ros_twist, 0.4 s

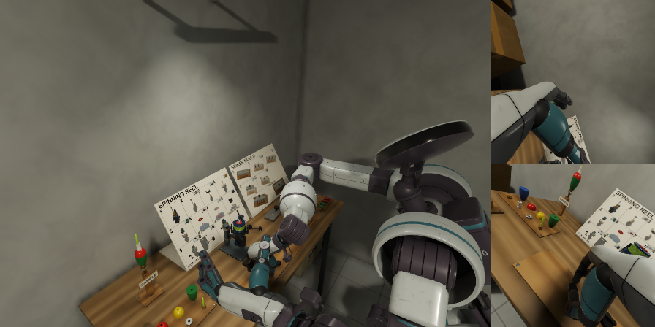R 563 260 27, 1 0 -100, 96 28 1, 7, tips 24 37 133, 27 74 136, 9 55 80. L 451 531 409, 68 -72 12, -72 -65 24, 119, tips 21 14 152, 30 -130 154, 6 -130 154. Base. Camera 170 866 817, 54 -73 -41, -81 -58 -3

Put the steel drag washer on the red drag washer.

right_twist: {linear: {x: 0.097, y: -0.046, z: 0.186}, angular: {x: 0.00, y: 0.00, z: 0.00}}
right_gripper: {position: 0.003}
right_thumb: {thumb_x: -0.001, thumb_y: -0.003, thumb_z: 0.002}
right_index: {index_x: 0.000, index_y: 0.002, index_z: 0.000}
right_middle: {middle_x: 0.000, middle_y: 0.000, middle_z: 0.010}
left_twist: {linear: {x: 0.000, y: 0.000, z: 0.000}, angular: {x: 0.00, y: 0.00, z: 0.00}}
left_gripper: {position: 0.119}
left_thumb: {thumb_x: 0.000, thumb_y: 0.000, thumb_z: 0.000}
left_index: {index_x: 0.000, index_y: 0.000, index_z: 0.000}
left_middle: {middle_x: 0.000, middle_y: 0.000, middle_z: 0.000}
cmd_vel: {linear: {x: 0.000, y: 0.000}, angular: {z: 0.000}}
